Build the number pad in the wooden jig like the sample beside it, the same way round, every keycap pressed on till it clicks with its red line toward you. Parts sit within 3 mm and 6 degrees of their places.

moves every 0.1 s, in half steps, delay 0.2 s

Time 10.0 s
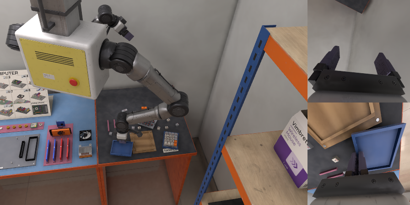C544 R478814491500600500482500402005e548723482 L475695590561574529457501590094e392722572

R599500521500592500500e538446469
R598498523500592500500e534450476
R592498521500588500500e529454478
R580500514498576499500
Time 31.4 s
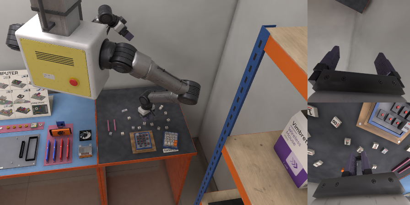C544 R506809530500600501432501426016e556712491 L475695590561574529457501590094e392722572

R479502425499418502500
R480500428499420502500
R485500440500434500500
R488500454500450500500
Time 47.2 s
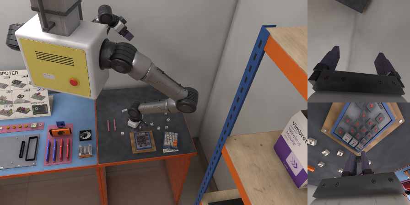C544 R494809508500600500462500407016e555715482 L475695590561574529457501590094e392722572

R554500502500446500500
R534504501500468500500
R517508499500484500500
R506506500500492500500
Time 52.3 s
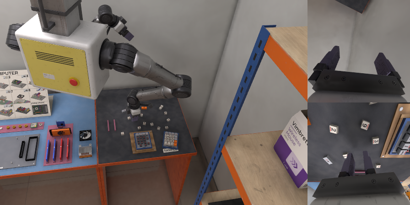C544 R486811535500600500537500407025e547718509 L475695590561574529457501590094e392722572

R488516517500496500500
R496508507
hold
hold
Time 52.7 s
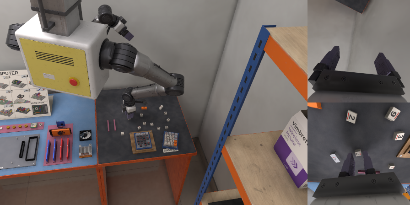C544 R480816543500600500542500409025e540722515 L475695590561574529457501590094e392722572

hold
R503514499500498500500
R500526500
R500524500502498501500
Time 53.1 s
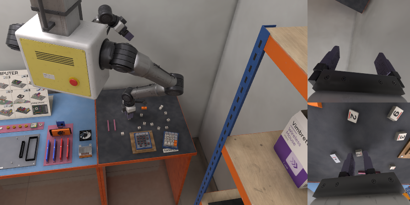C544 R480816543500600500542500409025e540722516 L475695590561574529457501590094e392722572

R498512499
hold
R500502500
R499502502500500500487
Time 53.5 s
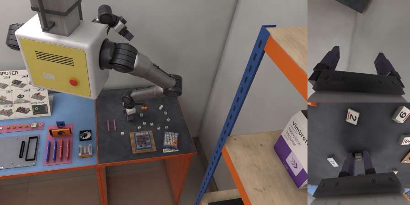C544 R480820543500600500543500410025e538724515 L475695590561574529457501590094e392722572

R500500500
hold
hold
hold
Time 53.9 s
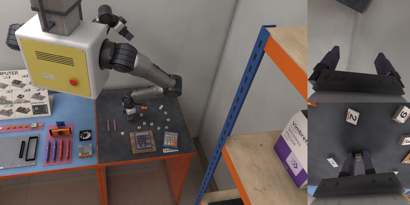C544 R480820543500600500544500410022e538724515 L475695590561574529457501590094e392722572

hold
hold
R500496500500500500495
R500490500
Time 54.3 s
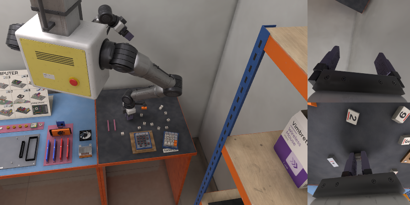C544 R480820543500600500543501410016e538724515 L475695590561574529457501590094e392722572

R500480500
R501468496
R508456477498504499500
R518452453498508499500
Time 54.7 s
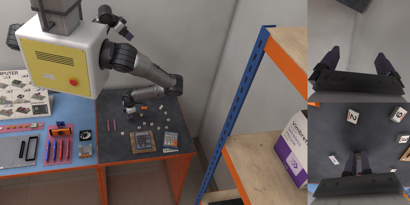C544 R480817543500600501543501410016e539723515 L475695590561574529457501590094e392722572

R527468427500512500500
R535488410500516500500
R536500400500518500500
R535500402500518500500
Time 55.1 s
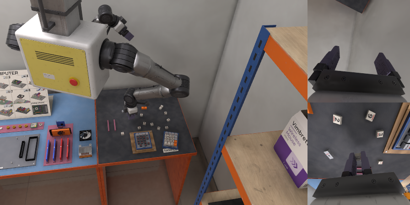C544 R485809530500600500536500407016e548718505 L475695590561574529457501590094e392722572

R535500402500518500500
R536502407500516500500e527478439
R529502421500514500500
R522500442500510500500
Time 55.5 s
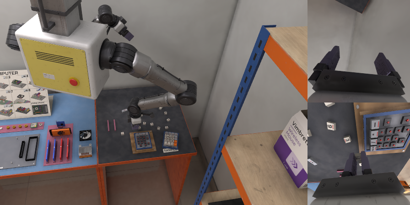C544 R491809512500600500525500403016e553715493 L475695590561574529457501590094e392722572

R513504462498506499500
R507508479498504499500
R503506492
hold
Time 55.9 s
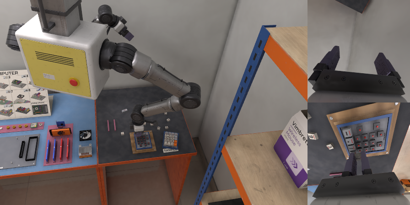C544 R496810500500600500519500402016e557712485 L475695590561574529457501590094e392722573

hold
R502510501
R502518501
R500518500502500501500
R500512500
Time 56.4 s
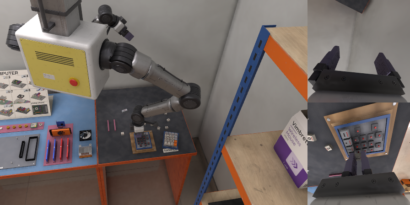C544 R496811500500600500518500402016e556713485 L475695590561574529457501590094e392722573

R500506500
R499504502500500500510
R499502502500500500506
hold
